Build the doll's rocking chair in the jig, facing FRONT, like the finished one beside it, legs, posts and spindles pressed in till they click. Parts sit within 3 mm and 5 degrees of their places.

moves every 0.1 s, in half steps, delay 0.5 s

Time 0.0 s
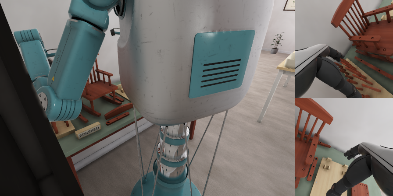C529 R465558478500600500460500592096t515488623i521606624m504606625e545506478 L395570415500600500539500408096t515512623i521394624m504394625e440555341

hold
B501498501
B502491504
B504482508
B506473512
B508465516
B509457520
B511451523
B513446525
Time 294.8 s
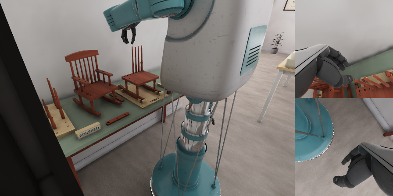C529 R613679476550575456444567549024t515519624i516574626m506543574e630560479 L471545521500600500589500455023t515472624i524434625m507434625e467507442

L500512500t501500501i500500501
L500516500t501501501
L500518500500498500500
L500520500t501504501
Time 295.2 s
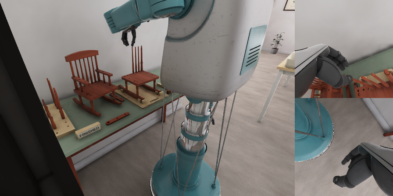C529 R613679476550575456444567549024t515519624i516574626m506543574e630560479 L471549521500600500589500455023t515472624i524434625m507434625e467509441

L500524500500500500500
L500522500t500505501
Lt500506502
Lt500507502
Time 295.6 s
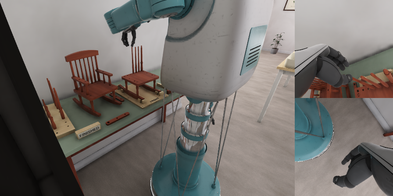C529 R613679476550575456444566549024t515519624i516574626m506543574e630560479 L471549521500600500589500455021t515469624i524434626m507434625e467510441

L499520498t500507502
Lt500507502
Lt500507502
L499516498t500508502
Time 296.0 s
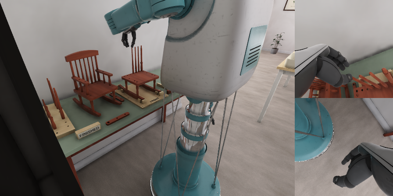C529 R613679476550575456444566550024t515519624i516574626m506543574e630560479 L471551521500600501590500455020t515469623i524434626m507434625e468510441

L499510498
L499502498
L501494497
L502482499t501503500
L500472500t501500499
L500474500t500496499
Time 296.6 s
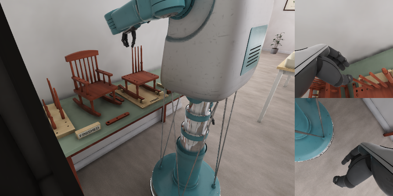C529 R613679475550575456444566550024t515519624i516574626m506543574e630560479 L471550521501600501590500455023t515472625i524434626m507434625e468510441

Lt500495499
hold
hold
L484500479e477498479
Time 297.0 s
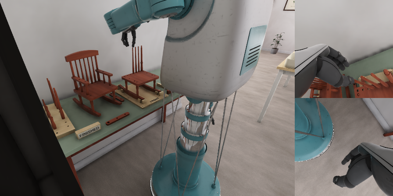C529 R613679476550575456444567549024t515519624i516574626m506543574e630560479 L471549521500600500590500455029t515478626i524434626m507434625e467510441

L463502455503498498500e455508456
L448504434505496497500e440514434
L438506423505496497500e437516422
L436504420505496497500
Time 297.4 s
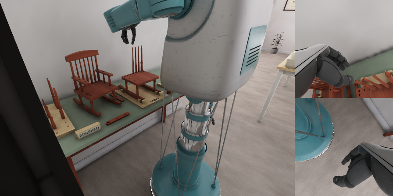C529 R613679476550575456444567549024t515519624i516574626m506543574e630560479 L471545521500600500590500455025t516473625i524434626m507434625e467508442

L435504418505496497500
L435504418505496497500
L435504418505496497500
L438504419505496497500e466500403
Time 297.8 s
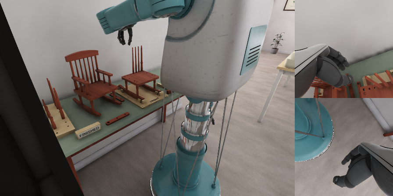C529 R613679476550575456444567549024t515519624i516574626m506543574e629560479 L465546513501600503590500457024t516473625i524434626m507434625e459509434

L435504418505496497500e471494400
L435504418505496497500e480494399
L435504418506496498500e487492399
L435506418506496498500e494488399
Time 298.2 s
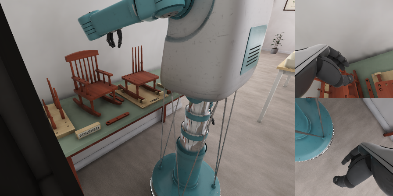C529 R613679476550575456444567549024t515519624i516574626m506543574e630560479 L451546496503600507591500459024t516473625i524434626m507434625e448513415

L436504420505496497500
L444502429503496498500
L456504443503498498500
L474502467
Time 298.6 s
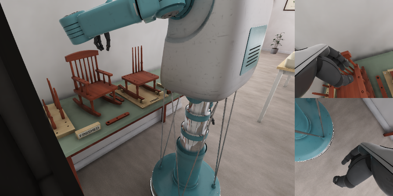C529 R613679476550575456444567549024t515519624i516574626m506543574e630560479 L437547479505599512592500462024t516473625i524434626m507434625e441512393

hold
hold
L501500502500498500500
L500500500
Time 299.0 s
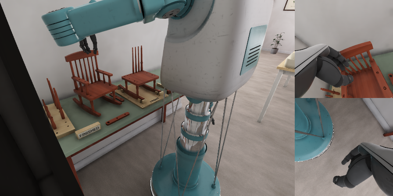C529 R613679476550575456444567549024t515519624i516574626m506543574e630560479 L424548463506599515593500464024t516473625i524434626m507434625e441510373

hold
R500504500 L500506500
R502516499e500518493 L500518500e502534503
R502532499e501534487 L500536500e503566505
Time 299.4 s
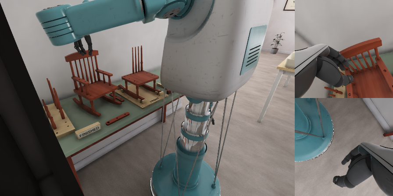C529 R613679476550575456444567549024t515519624i516574626m506543574e630560479 L421548459507598516593500464024t516473625i524434626m507434625e442508368

R502546499e494546487 L500552500e504582507
R500552500e483550489 L498554501e506578506
R500548500e488546493 L498546501e503568505
R500542500e497542495 L500540500e502562506
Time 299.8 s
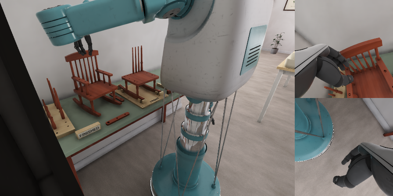C529 R613679476550575456444567549024t515519624i516574626m506543574e629560479 L421548459506598517594500465024t516473625i524434626m507434625e442509368

R500540500e500542496 L500540500e502562506
R500540500e498542494 L500542500e502564506
R500536500e503538493 L500534500e503564508
R498524501e513530491 L502520499e502560511
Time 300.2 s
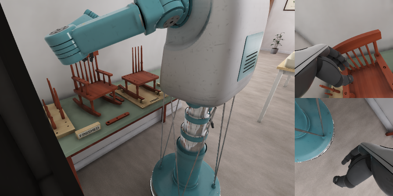C529 R613688475550575456444567549024t515519624i516574626m506543574e627568477 L421558459507598517594500465024t516473625i524434626m507434625e443524369

Re512514492 Le504538509
hold
hold
hold
